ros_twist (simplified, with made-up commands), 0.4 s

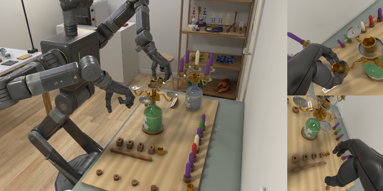R 400 -283 1054, 0 -1 -100, 64 77 0, 64, tips 15 7 125, 24 86 126, 6 86 126, -10 41 66, -21 39 60. L 455 91 1027, -1 -6 -100, -100 6 1, 36, tips 15 -21 124, 23 -73 126, 6 -72 125, -10 -40 66, -21 -39 59. Base. Camera 805 -1046 1571, -32 82 -48, 93 36 -2

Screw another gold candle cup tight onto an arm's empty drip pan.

right_twist: {linear: {x: 0.002, y: -0.001, z: -0.001}, angular: {x: 0.00, y: 0.00, z: 0.00}}
right_gripper: {position: 0.065}
right_thumb: {thumb_x: 0.000, thumb_y: 0.000, thumb_z: 0.000}
right_index: {index_x: 0.000, index_y: 0.000, index_z: 0.000}
right_middle: {middle_x: 0.000, middle_y: 0.000, middle_z: 0.000}
right_ring: {ring_x: 0.000, ring_y: 0.000, ring_z: 0.000}
right_little: {little_x: 0.000, little_y: 0.000, little_z: 0.000}
left_twist: {linear: {x: 0.004, y: 0.001, z: 0.000}, angular: {x: 0.00, y: 0.03, z: 0.71}}
left_gripper: {position: 0.036}
left_thumb: {thumb_x: 0.000, thumb_y: 0.000, thumb_z: 0.000}
left_index: {index_x: 0.000, index_y: 0.000, index_z: 0.000}
left_middle: {middle_x: 0.000, middle_y: 0.000, middle_z: 0.000}
left_ring: {ring_x: 0.000, ring_y: 0.000, ring_z: 0.000}
left_little: {little_x: 0.000, little_y: 0.000, little_z: 0.000}
cmd_vel: {linear: {x: 0.000, y: 0.000}, angular: {z: 0.000}}
